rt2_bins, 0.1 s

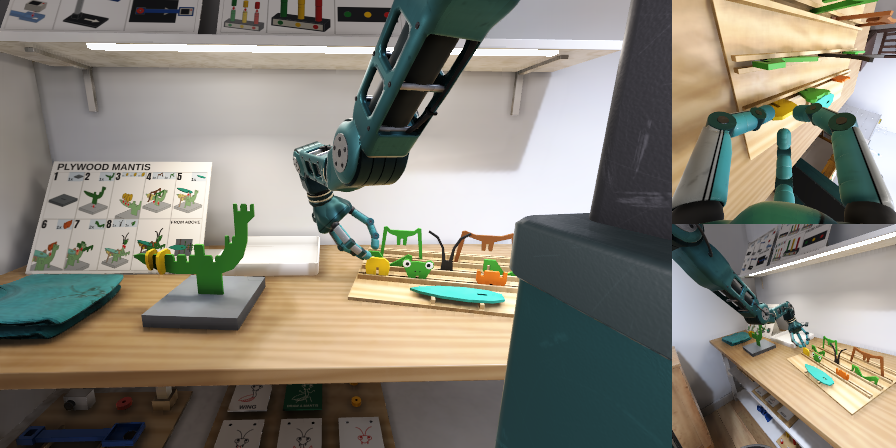R 554 -24 835, -28 -65 -71, -70 -36 61, 26, tips 0 -21 152, 18 10 152, -18 11 152. Base. Camera -142 180 1073, 95 -18 -24, -19 -98 0

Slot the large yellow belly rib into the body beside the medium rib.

0 128 128 127 128 128 128 211 128 128 128 128 128 128 128 128 128 128 128 128
